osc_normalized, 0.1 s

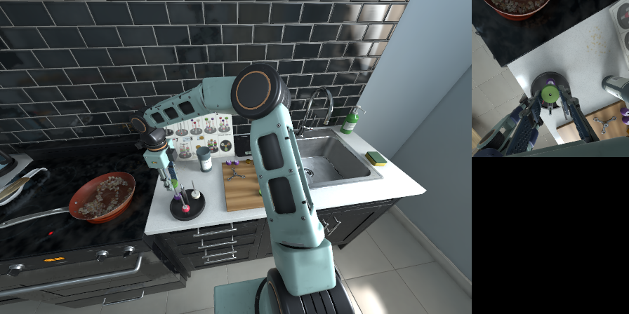R 465 317 150, 0 0 -100, 98 -22 0, 39. Base. Camera 3 123 670, 74 -11 -67, -14 -99 0

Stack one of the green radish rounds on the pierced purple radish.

[0.006, -0.001, -0.097, 0.000, 0.000, 0.000, 0.49, 0.000, 0.000, 0.000]
